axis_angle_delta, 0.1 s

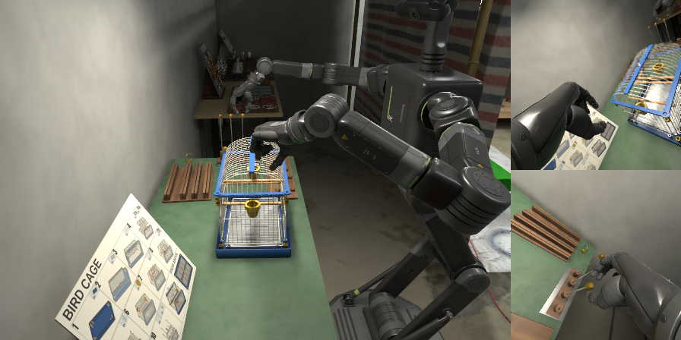R 569 -519 252, 0 0 -100, 100 0 0, 30, tips 15 24 125, 23 69 125, 6 69 125, -10 41 66, -21 39 59. L 486 288 377, 26 -22 -94, -72 60 -34, 17, tips 15 -24 125, 15 -69 125, 7 -43 74, -10 -40 66, -21 -39 59. Base. Camera 507 1102 752, 0 -90 -44, -100 1 -2

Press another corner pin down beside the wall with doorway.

right position: 0.0 0.1 -1.5; gripper: 3.1; thumb: 0.0 0.0 0.0; index: 0.0 0.0 0.0; middle: 0.0 0.0 0.0; ring: 0.0 0.0 0.0; little: 0.0 0.0 -0.1
left position: 0.0 0.0 0.0; gripper: 1.7; thumb: 0.0 0.0 0.0; index: 0.0 0.0 0.0; middle: 0.0 0.0 0.0; ring: 0.0 0.0 0.0; little: 0.0 -0.1 -0.1
base: 0.0 0.0 0.0
